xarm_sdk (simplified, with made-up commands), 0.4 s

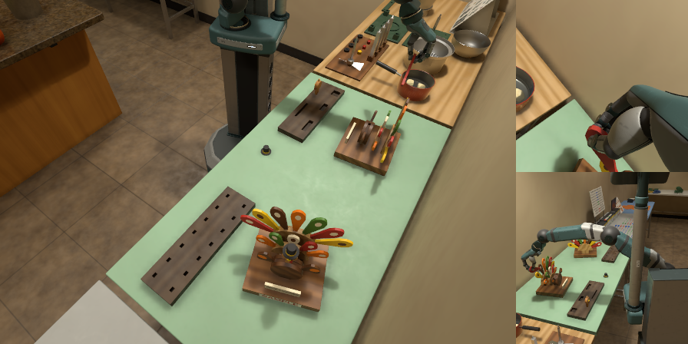R 207 739 286, 4 -1 -100, 16 99 0, 3, tips 16 36 124, 21 54 125, 4 54 125. Base. Camera 1333 483 920, -58 -17 -80, -29 96 1
arm.set_servo_cartesian([206.9, 738.8, 285.8, -179.8, 2.2, 170.8])
arm.set_gripper_position(23)
arm.move_thumb(15.6, 36.2, 124.0)
arm.move_index(21.1, 53.7, 124.9)
arm.move_middle(4.0, 53.9, 125.2)
base.move(0.0, 0.0, 0.0)

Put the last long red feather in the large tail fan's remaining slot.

arm.set_servo_cartesian([183.6, 777.4, 203.6, -179.8, 1.1, 171.3])
arm.set_gripper_position(0)
arm.move_thumb(16.9, 55.0, 117.0)
arm.move_index(20.2, 42.9, 120.8)
arm.move_middle(4.4, 47.4, 122.2)
